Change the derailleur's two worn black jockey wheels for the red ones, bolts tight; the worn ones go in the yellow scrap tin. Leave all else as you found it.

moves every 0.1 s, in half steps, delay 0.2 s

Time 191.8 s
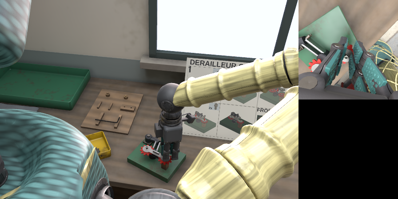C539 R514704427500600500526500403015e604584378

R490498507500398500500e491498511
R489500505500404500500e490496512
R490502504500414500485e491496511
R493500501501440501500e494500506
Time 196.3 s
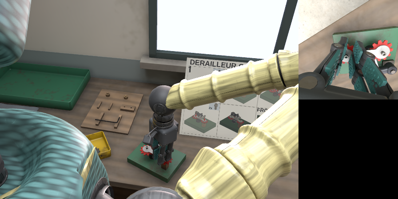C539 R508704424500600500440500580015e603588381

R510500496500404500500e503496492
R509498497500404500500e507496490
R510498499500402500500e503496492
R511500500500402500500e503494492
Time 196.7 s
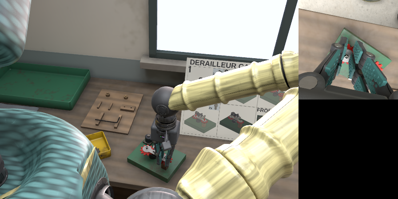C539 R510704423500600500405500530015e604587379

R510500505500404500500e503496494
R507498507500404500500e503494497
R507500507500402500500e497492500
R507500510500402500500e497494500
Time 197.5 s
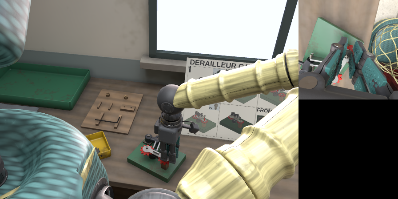C539 R514704425500600500462500407015e605585377

R497498511501400499500e490496510
R494500511500400500500e493496510
R491500508500400500500e493498510
R490498507500400500500e491496511
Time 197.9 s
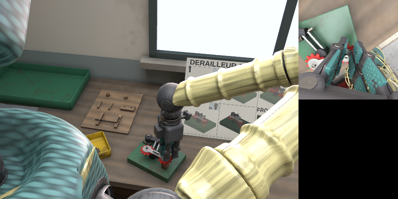C539 R514704428500600500544500410015e603584378

R490500504500404500500e491496511
R490502504500414500485e491498511
R493502501500440500500
R497500500500474500500
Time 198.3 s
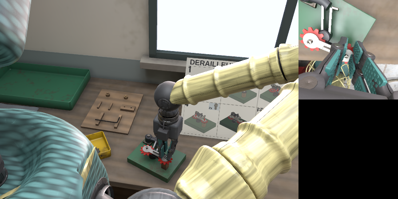C539 R512704429500600500590500457015e601583381

hold
hold
R501500499500522500500
R506500497500556500500e507504493
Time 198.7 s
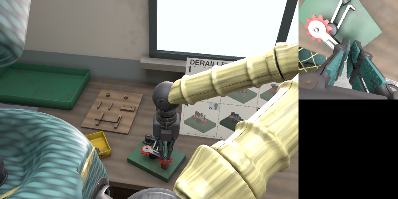C539 R511705430500600500600500492006e600583382

R509500497500580500500
R509500495500594500500e509502489
R509500492500600500500e510506488
R507500490499600499500e512506489
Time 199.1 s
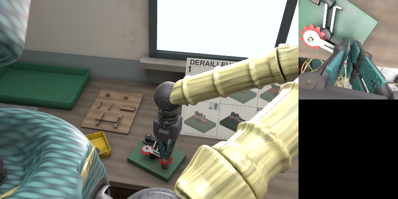C539 R512705429500600500590500457006e601583381

R506500489499600499500e504502493
R503500489499600499500e509504492
R500498489499598499500e507506493
R499498487500596500500e502502496
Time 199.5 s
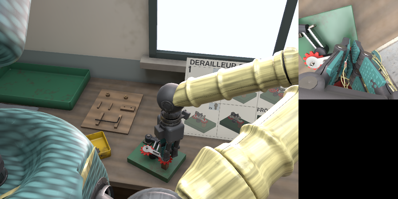C539 R514705427500600501535501406006e604584378

R496498487500596500500e504502496
R495498489497596500500e504504499
R493498490499596501500e501504499
R492498491500596500500e499504501
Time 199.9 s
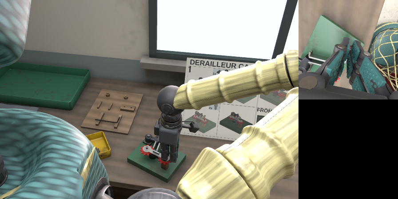C539 R514705425500600501461501408006e605585377

R489498494499598501500e498506504
R487498495499598501500e501506504
R489498497500596500500e496506507
R487498498500596500500e496504507
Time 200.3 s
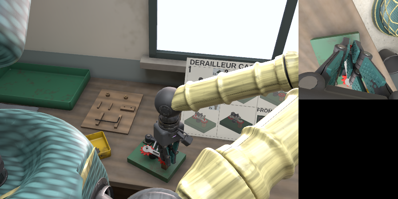C539 R512705423500600500409500458006e605586377

R487498501500596500500e497506508
R489498503500596500500e497506508
R489498505501596501500e497506506
R490498507501592501500e497506506
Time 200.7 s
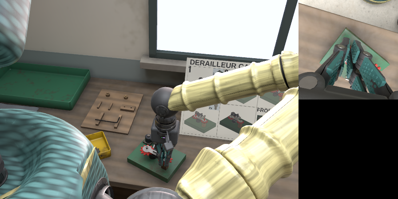C539 R509705423501600500405501531006e604587380

R493498507500586500500e496504507
R494498506500560500500e498502504
R497498503501526501500
hold
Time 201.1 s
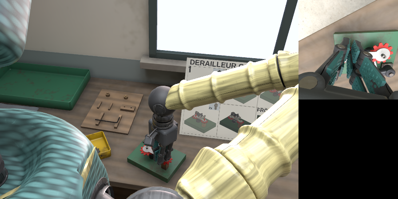C539 R508705424500600500447501585006e603588381

hold
hold
R499498499500500500510
R499498499500500500508
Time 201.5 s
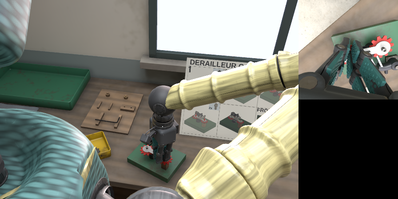C539 R507705425500600500458500591006e603589381

hold
hold
hold
R501500499500478500500
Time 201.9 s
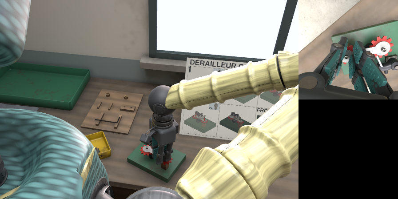C539 R507704424500600500458500591015e603589381

R503498494500446500500
R504498493500422500500e504496493
R507498493500408500500e507500490
R510500493500404500500e505498490
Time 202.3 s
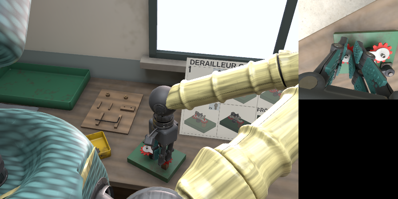C539 R508704424500600500441500580015e603588381

R511500495500404500500e505494490
R510500496500404500500e503494492
R508498500500402500500e500494494
R510500502500402500500
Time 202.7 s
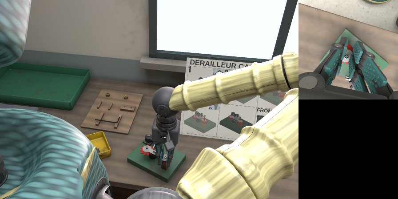C539 R510704423500600500401500512015e605587378

R510500505500404500500e503496494
R508498506501404499500e504500496
R508500509501404499500e503496497
R507500510500404500500e497494500
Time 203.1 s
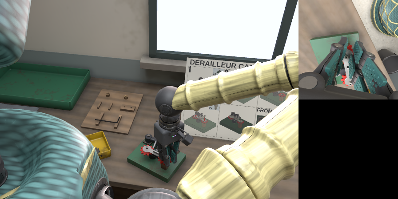C539 R512704423500600500414500449015e605586377

R504500510500402500500e496494501
R501498510500402500500e496496504
R500498511500404500500e493496507
R498500513500404500500e494496508
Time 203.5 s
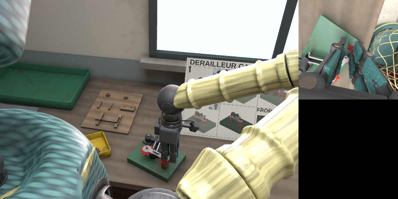C539 R514704425500600500480500402015e605585377

R497500511500400500500e494498508
R494500511500398500500e493496510
R491500508500400500500e491496511
R490498507500400500500e491496511
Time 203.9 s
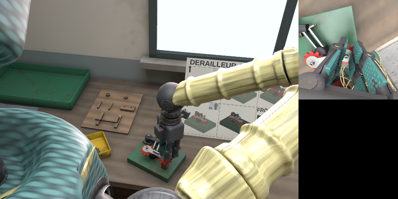C539 R513704428500600500553500415015e604584378

R489500505500404500500e491496511
R489502503500414500485e493498510
R493502501500440500500
R497500500501474501500
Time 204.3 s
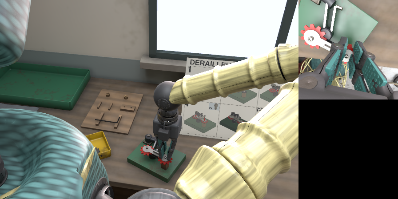C539 R511704429500600500596499473014e601584381

hold
R500500500
hold
hold
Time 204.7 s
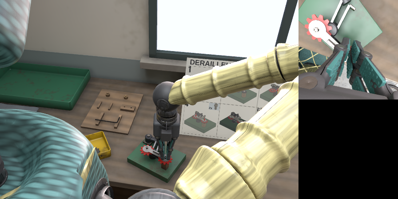C539 R511705429500600501600500492006e601583382

R503500500500534500500
R507500499499566499500e504500496
R509500497499576499500
R507500496500576500500e506504492
R507500493501578499500e512508489
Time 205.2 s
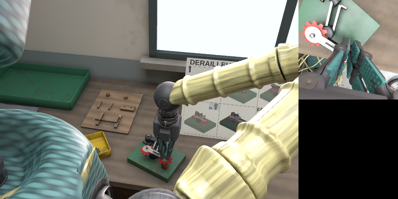C539 R511705429500600500597500474006e601584381

R507500493500578497500e507504493
R504500493499578499500e507500493
R503500492499578499500e507502493
R503500492500576500500e504502493
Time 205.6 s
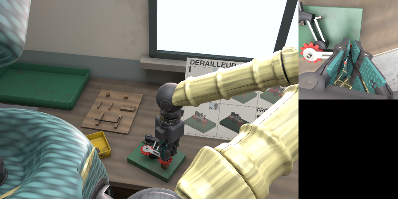C539 R513705428500600501565501424006e603585379

R502500490500574500500e504502493
R502500493499556499500e503502497
R500500494497536500500
R500500500500500500500
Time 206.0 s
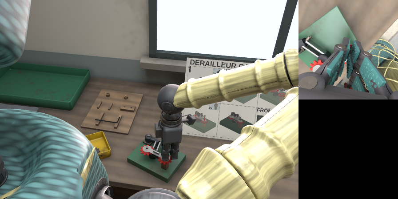C539 R514705427500600501512501401006e605585377

hold
hold
hold
hold
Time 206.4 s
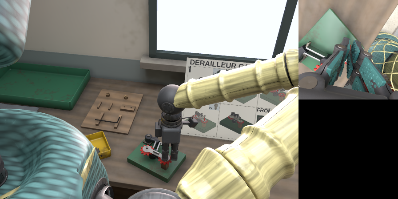C539 R514705426500600501496501400006e605585377

R500500500500500500510
R500500500500500500508
hold
hold
hold
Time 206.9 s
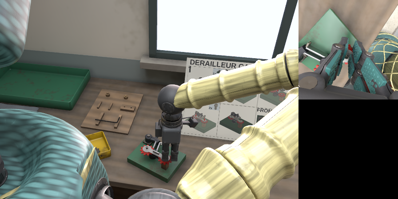C539 R514705426500600501496501400014e605585377

R497492500
R499480499
R496476501500490500500
R490478504500476500500e497492500
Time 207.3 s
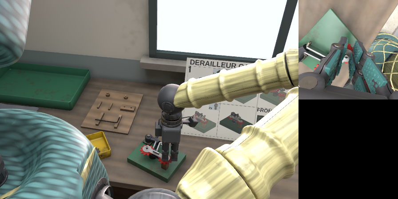C539 R514704426500600501496501400015e605585377

R480482508499456499500e490494512
R470486512499434499500e478490526
R463490513500420500500e469490535
R460496513500410500500e469490537
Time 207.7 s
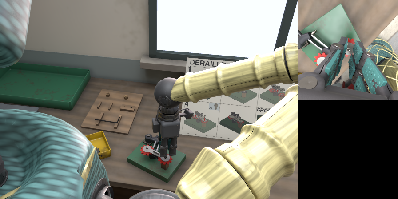C539 R512699427500600501515501401015e604582377

R459498514500406500500e471498539
R460500516500404500500e472504537
R461506515499412501500
R464510512499424501500
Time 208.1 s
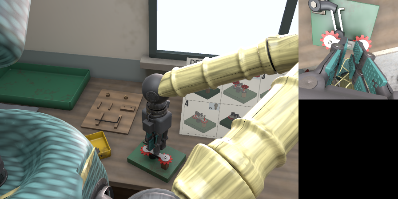C539 R502698430501600500579500439015e597581385

R473514509501442501500e477508528
R484518507501462501500e490514518
R494518503500480500500e495514513
R499516499
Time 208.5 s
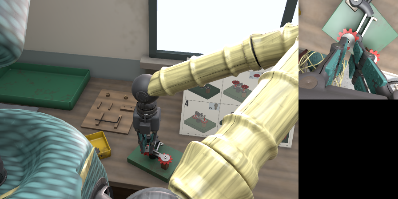C539 R495701433500600500599500487015e591581393

R499512499
R500506500500500500485
hold
hold
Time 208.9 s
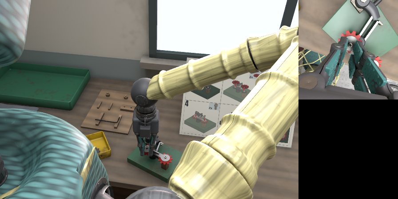C539 R495704433501600500600499492015e590583395

hold
R500500500500502500500
R497500500500522500500
R494500500500554500500e497500503
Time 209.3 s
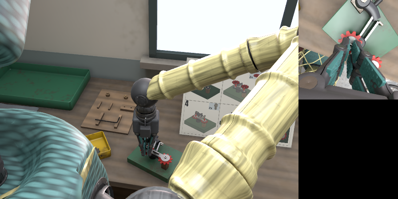C539 R495704433500600500600500492006e590584395

R491500503500580500500
R491500505500594500500e493500507
R491500508501600499500e490502510
R493500510501602499500e491500508
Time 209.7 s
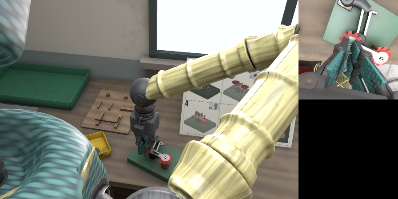C539 R493704434500600500586500449006e589583396

R494500511500602500500e493498507
R497500511500602500500e494498506
R498500513501602499500e494498506
R501500513501604499500e493498504
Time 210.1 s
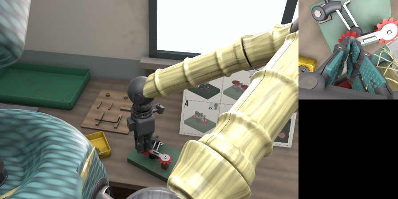C539 R492704435500600500535500406006e587583398

R504500513501606499500e496496501
R505500511501606499500e501496499
R510500510501606499500e503498497
R511500509500604500500e500494497
